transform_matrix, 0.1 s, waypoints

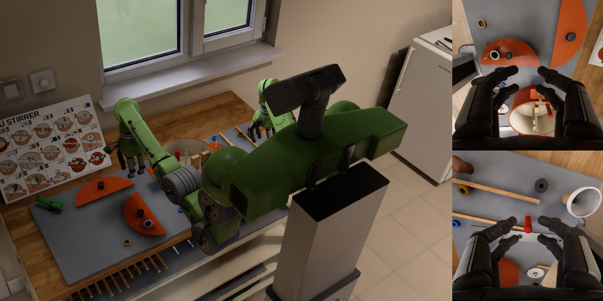R 525 -316 119, 0 0 -100, -97 -26 0, 34, tips 18 -25 147, 18 25 147, -18 25 147, -18 -25 147. L 560 248 201, 0 1 -100, 100 0 0, 31, tips 18 23 146, 18 -23 147, -18 -23 147, -18 23 147. Base. Camera -587 737 1367, 60 -47 -65, -57 -82 7
right matrix: 0.258 -0.966 0.001 0.525 -0.966 -0.258 0.004 -0.316 -0.003 -0.002 -1.000 0.119; gripper: 0.034; thumb: 0.018 -0.025 0.147; index: 0.018 0.025 0.147; middle: -0.018 0.025 0.147; ring: -0.018 -0.025 0.147
left matrix: 0.003 1.000 0.002 0.560 1.000 -0.003 0.006 0.248 0.006 0.002 -1.000 0.201; gripper: 0.031; thumb: 0.018 0.023 0.146; index: 0.018 -0.023 0.147; middle: -0.018 -0.023 0.147; ring: -0.018 0.023 0.147
base: 0.000 0.000 0.000

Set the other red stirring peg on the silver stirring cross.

right matrix: 0.253 -0.967 0.003 0.524 -0.967 -0.253 -0.001 -0.315 0.002 -0.002 -1.000 0.108; gripper: 0.033
left index: 0.018 -0.024 0.146
